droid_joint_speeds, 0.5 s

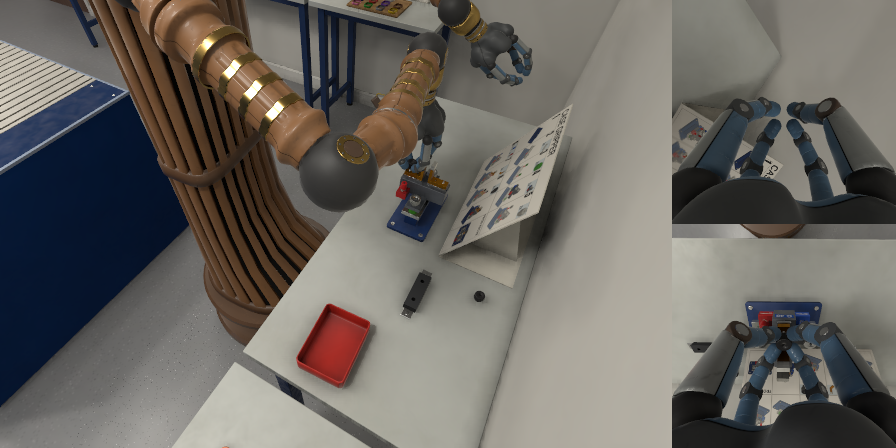R joints 23 70 -101 116 64 -90 54, 502 46 166, 5 -1 -100, 75 66 3, 19, tips 0 -20 178, 20 0 178, 1 19 178, -19 0 178. L joints 84 75 -115 127 9 -67 -27, 674 459 238, 75 27 -60, -11 95 29, 19, tips 0 19 179, 20 0 179, 0 -19 179, -19 0 179. Torso joints 504. Base. Camera 654 -721 845, -27 57 -78, 90 43 0

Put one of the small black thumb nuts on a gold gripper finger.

[0.00, -0.01, -0.02, -0.01, -0.02, 0.01, -0.01, 0.98, 0.000, 0.000, 0.000, 0.000, 0.000, 0.000, 0.000, 0.000, 0.000, 0.000, 0.000, 0.000, 0.00, 0.00, 0.00, 0.00, 0.00, 0.00, 0.00, 0.90, 0.000, 0.000, 0.000, 0.000, 0.000, 0.000, 0.000, 0.000, 0.000, 0.000, 0.000, 0.000, 0.000, 0.000, 0.000, 0.000]
